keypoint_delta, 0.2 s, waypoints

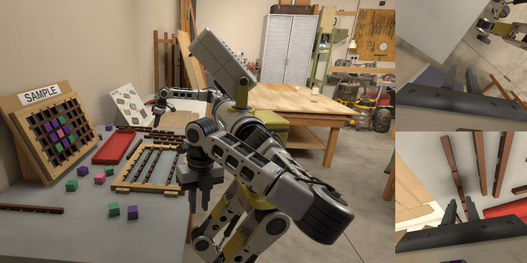R -234 483 1401, -25 97 4, -15 0 -99, 23. L 17 405 531, 0 100 1, 93 0 37, 23. Base. Camera 536, 1 35 94, 100 -3 0

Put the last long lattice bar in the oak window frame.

R499514500500500499501500499 B500500500
